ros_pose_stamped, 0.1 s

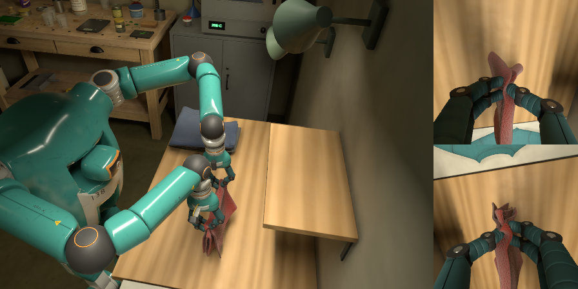R 482 8 971, 14 1 -99, -98 -13 -14, 3, tips 0 -11 143, 12 10 144, -12 8 144. L 459 176 973, 14 1 -99, 98 14 14, 1, tips 0 9 143, 12 -10 145, -12 -9 145. Base. Camera 682 -506 1783, -25 71 -66, 93 35 3
right_pose: {position: {x: 0.4819, y: 0.0085, z: 0.9713}, orientation: {x: -0.749, y: 0.659, z: -0.048, w: 0.048}}
right_gripper: {position: 0.0027}
right_thumb: {thumb_x: 0.0000, thumb_y: -0.0106, thumb_z: 0.1426}
right_index: {index_x: 0.0115, index_y: 0.0099, index_z: 0.1442}
right_middle: {middle_x: -0.0115, middle_y: 0.0084, middle_z: 0.1440}
left_pose: {position: {x: 0.4593, y: 0.1755, z: 0.9729}, orientation: {x: 0.654, y: 0.753, z: 0.049, w: 0.049}}
left_gripper: {position: 0.0015}
left_thumb: {thumb_x: 0.0000, thumb_y: 0.0091, thumb_z: 0.1430}
left_index: {index_x: 0.0115, index_y: -0.0098, index_z: 0.1447}
left_middle: {middle_x: -0.0115, middle_y: -0.0092, middle_z: 0.1445}
base: {forward: 0.0000, left: 0.0000, turn_left: 0.000}

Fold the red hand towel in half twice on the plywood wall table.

right_pose: {position: {x: 0.4819, y: 0.0083, z: 0.9714}, orientation: {x: -0.749, y: 0.659, z: -0.048, w: 0.049}}
right_gripper: {position: 0.0000}
right_thumb: {thumb_x: 0.0000, thumb_y: 0.0119, thumb_z: 0.1296}
right_index: {index_x: 0.0115, index_y: -0.0074, index_z: 0.1362}
right_middle: {middle_x: -0.0115, middle_y: -0.0074, middle_z: 0.1364}
left_pose: {position: {x: 0.4592, y: 0.1757, z: 0.9729}, orientation: {x: 0.654, y: 0.753, z: 0.049, w: 0.049}}
left_gripper: {position: 0.0000}
left_thumb: {thumb_x: 0.0000, thumb_y: -0.0139, thumb_z: 0.1296}
left_index: {index_x: 0.0115, index_y: 0.0075, index_z: 0.1359}
left_middle: {middle_x: -0.0115, middle_y: 0.0096, middle_z: 0.1355}
base: {forward: -0.0002, left: 0.0000, turn_left: 0.000}
